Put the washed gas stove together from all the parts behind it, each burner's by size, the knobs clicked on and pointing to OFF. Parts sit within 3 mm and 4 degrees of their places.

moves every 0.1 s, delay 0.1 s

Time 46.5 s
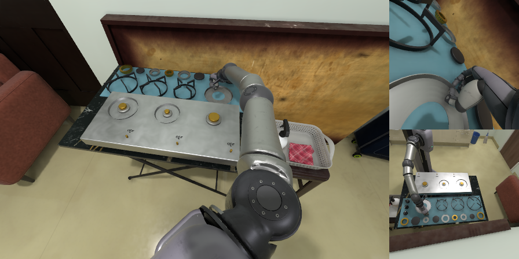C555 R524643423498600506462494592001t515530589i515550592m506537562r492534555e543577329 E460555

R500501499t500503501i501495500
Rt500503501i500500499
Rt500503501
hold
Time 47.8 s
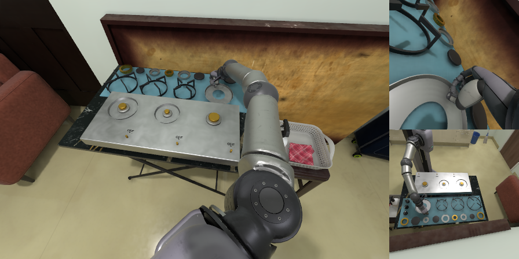C555 R524638423498600506462494592000t515536590i516546592m506537557r492534551e545573329 E460555

R496451489499499500500m500500498r500500498
R495448481499497499500m500500498
R491449470498495499500
R488455459498494499500t503518486m500500498r500501498
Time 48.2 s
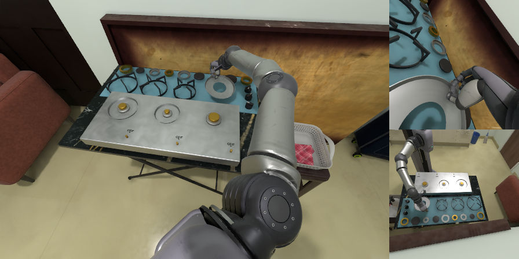C555 R523621420498600505461494592000t515536590i516546592m506537555r492534549e553564326 E460555

R485466450497492499500
R482477443497491498500
R481489440496490498500
R480498439496490498500m500501499r500501499
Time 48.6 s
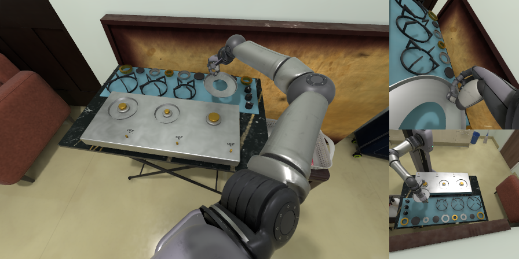C555 R519608404499600503453497588000t515535590i516546592m506537553r492535548e567561317 E460555

R481505439496490498500
R481510440497490498500
R483513445497491498500
R485514453497492498500e510523486
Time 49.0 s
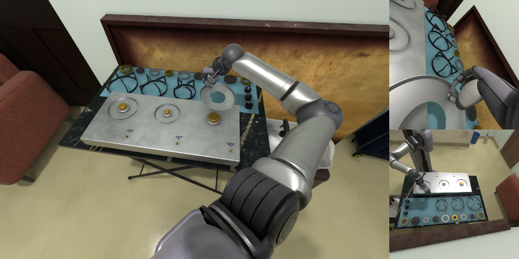C555 R512609382501600499443501582000t515535590i516546592m506538552r492536547e576575310 E460555

R489514464497494499500
R492511475498496499500
R496506486
hold
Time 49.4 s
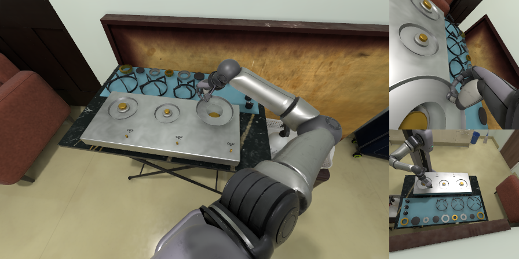C555 R508614368503600497436504577000t515535590i516546592m506538552r492536547e579582306 E460555

hold
R499500499499500500500
hold
R499500499499500499500
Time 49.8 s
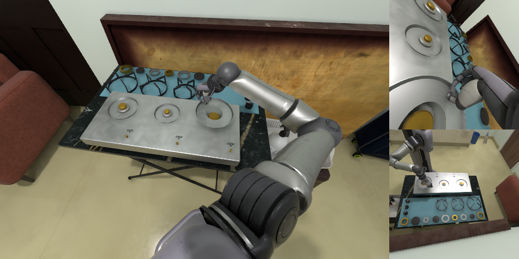C555 R507615366503600497436505577000t515535590i516546592m506538552r492536547e580583305 E460555

R500502499496500497500
R500505499493500494500
R499510499494500495500
R499513500
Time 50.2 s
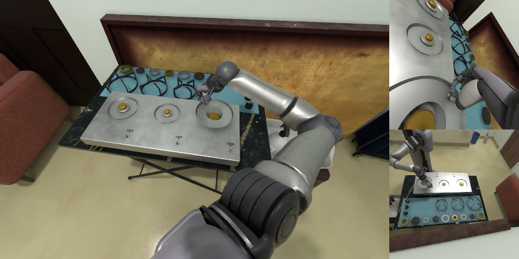C555 R508616366506600492436510576000t515535590i516546592m506538552r492536547e579580307 E460555

R500516499
R500516499
R500514499
R499512500
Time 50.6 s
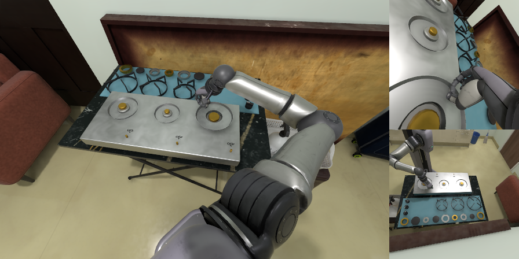C555 R508622366508599490436513576000t515535590i516546592m506538552r492536547e578579308 E460555

R499509500
R499507499
hold
hold
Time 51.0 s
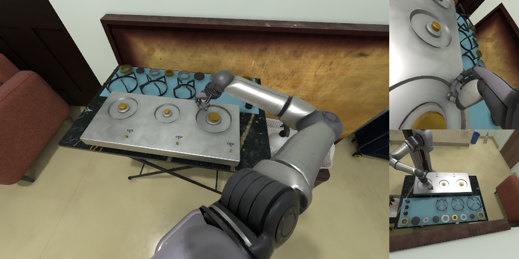C555 R508626366508599490436513576000t515535590i516546592m506538552r492536547e578579308 E460555

R500499500
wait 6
R500500500
hold
hold
R499500499
hold
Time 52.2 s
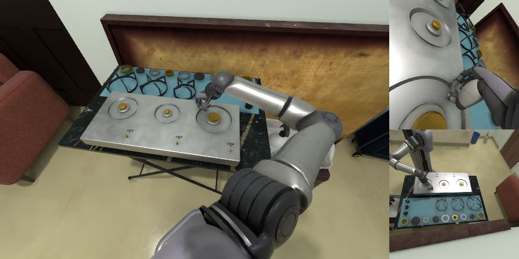C555 R508626366508599490436513576000t515535590i516546592m506538552r492536547e578579308 E460555

Rt501510494i502490494
R499499499t500501500i500499500
Rt500498500i500501500
Rt500497500i500503500
R500499500t500496500i500504500
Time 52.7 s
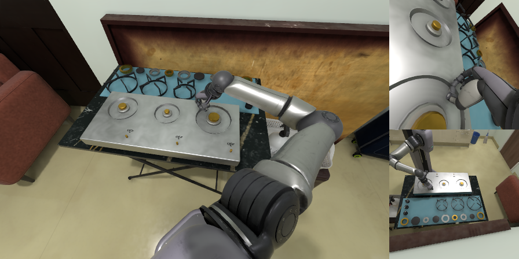C555 R508626366508599490436513576000t515534590i516547592m506538552r492536547e578579308 E460555

Ri500503500
R500495500
R499490499
R499482499t500499500m500499504r500499503
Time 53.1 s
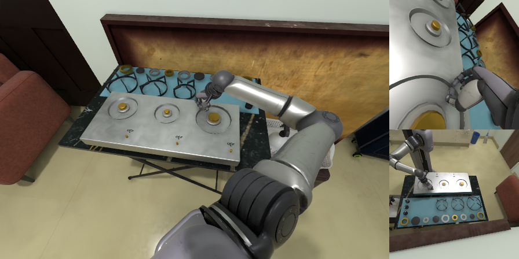C555 R508625366509599490436513576001t515531590i516550592m506538552r492536547e578579308 E460555

R499472499m500498506r500499504
R499463499t500499500m500499507r500499504
R499458499t500499500m500500506r500499505
R499460499r500499505
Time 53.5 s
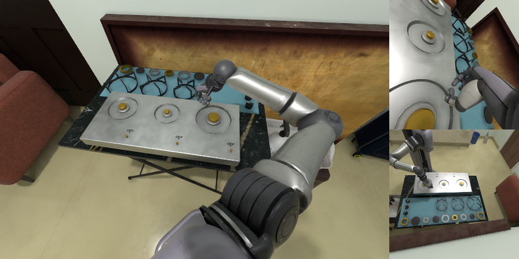C555 R508615366508599490436513576001t515530590i516550592m506536559r492535551e578578308 E460555

R500467500m500500503
R500477500
hold
R499495499
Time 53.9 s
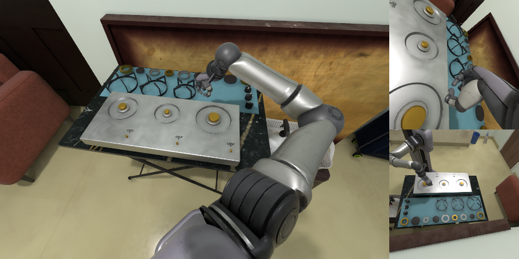C555 R508604366508599490436513576001t515530590i516550592m506536562r492534555e577575309 E460555

hold
hold
hold
B504499501
B516498503
